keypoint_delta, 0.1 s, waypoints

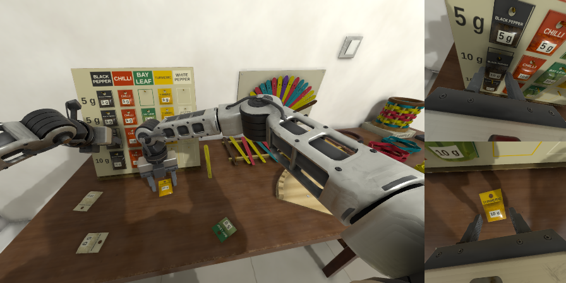R -169 393 344, 1 100 0, 94 0 35, 59. L -362 266 423, -13 64 75, 99 2 15, 45. Base. Camera 420, 0 53 85, 100 0 0

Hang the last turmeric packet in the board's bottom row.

R501511499498499502499500502 L497504510499500498508501500 B500500500
